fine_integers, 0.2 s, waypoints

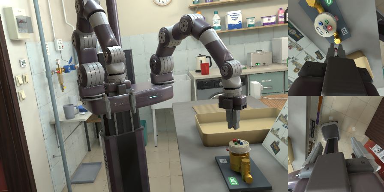R 311 -160 1133, 0 0 -100, 0 -100 0, 94. L 509 228 1032, -1 0 -100, -96 -29 0, 14. Base. Camera 1275 -517 1394, -88 42 -20, 45 89 -11
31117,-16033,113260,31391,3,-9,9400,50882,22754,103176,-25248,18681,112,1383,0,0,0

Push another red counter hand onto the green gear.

31120,-16035,113252,31397,2,-22,9400,55370,18552,103475,-24338,19883,-68,691,18,-4,-2
